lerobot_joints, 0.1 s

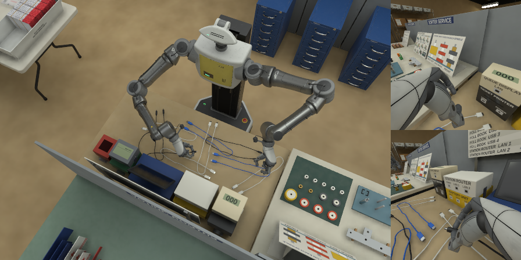R joints 57 40 -63 90 -93 37 -149, 578 68 82, -33 55 -77, 86 50 0, 0, tips 17 37 122, 20 57 124, 7 49 67, -11 46 60. L joints 79 107 -83 122 -124 57 -59, 550 467 222, 46 -27 -85, -50 -87 1, 15, tips 16 -29 122, 18 -73 124, 7 -47 80, -11 -44 71. Torso joints 684. Base. Camera 1134 463 1838, -36 -23 -90, -45 89 -5
{"right_j1.pos": 56.9, "right_j2.pos": 40.1, "right_j3.pos": -62.7, "right_j4.pos": 89.7, "right_j5.pos": -92.9, "right_j6.pos": 36.6, "right_j7.pos": -149.2, "right_grip.pos": 0, "right_thumb_x.pos": 17.4, "right_thumb_y.pos": 36.6, "right_thumb_z.pos": 122.4, "right_index_x.pos": 19.8, "right_index_y.pos": 56.9, "right_index_z.pos": 123.9, "right_middle_x.pos": 6.8, "right_middle_y.pos": 48.7, "right_middle_z.pos": 67.2, "right_ring_x.pos": -10.9, "right_ring_y.pos": 46.4, "right_ring_z.pos": 60.1, "left_j1.pos": 79.2, "left_j2.pos": 107.2, "left_j3.pos": -83.1, "left_j4.pos": 122.3, "left_j5.pos": -123.7, "left_j6.pos": 56.5, "left_j7.pos": -59.2, "left_grip.pos": 15, "left_thumb_x.pos": 16.1, "left_thumb_y.pos": -28.7, "left_thumb_z.pos": 122.3, "left_index_x.pos": 17.6, "left_index_y.pos": -72.9, "left_index_z.pos": 123.8, "left_middle_x.pos": 6.6, "left_middle_y.pos": -47.0, "left_middle_z.pos": 80.1, "left_ring_x.pos": -10.7, "left_ring_y.pos": -43.6, "left_ring_z.pos": 71.3, "t1.pos": 684.1, "forward.pos": 0.0, "left.pos": 0.0, "turn_left.pos": 0.0}

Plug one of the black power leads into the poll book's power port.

{"right_j1.pos": 56.6, "right_j2.pos": 40.4, "right_j3.pos": -62.5, "right_j4.pos": 89.8, "right_j5.pos": -92.5, "right_j6.pos": 36.5, "right_j7.pos": -149.8, "right_grip.pos": 0, "right_thumb_x.pos": 19.4, "right_thumb_y.pos": 55.8, "right_thumb_z.pos": 114.3, "right_index_x.pos": 23.5, "right_index_y.pos": 37.4, "right_index_z.pos": 111.3, "right_middle_x.pos": 6.8, "right_middle_y.pos": 48.7, "right_middle_z.pos": 67.0, "right_ring_x.pos": -10.9, "right_ring_y.pos": 47.1, "right_ring_z.pos": 60.0, "left_j1.pos": 79.5, "left_j2.pos": 106.9, "left_j3.pos": -82.9, "left_j4.pos": 122.6, "left_j5.pos": -123.8, "left_j6.pos": 57.3, "left_j7.pos": -58.9, "left_grip.pos": 14, "left_thumb_x.pos": 15.8, "left_thumb_y.pos": -28.0, "left_thumb_z.pos": 121.9, "left_index_x.pos": 17.5, "left_index_y.pos": -73.0, "left_index_z.pos": 123.9, "left_middle_x.pos": 6.5, "left_middle_y.pos": -47.0, "left_middle_z.pos": 80.2, "left_ring_x.pos": -10.8, "left_ring_y.pos": -44.2, "left_ring_z.pos": 71.2, "t1.pos": 684.1, "forward.pos": -1.3, "left.pos": 19.6, "turn_left.pos": 0.1}
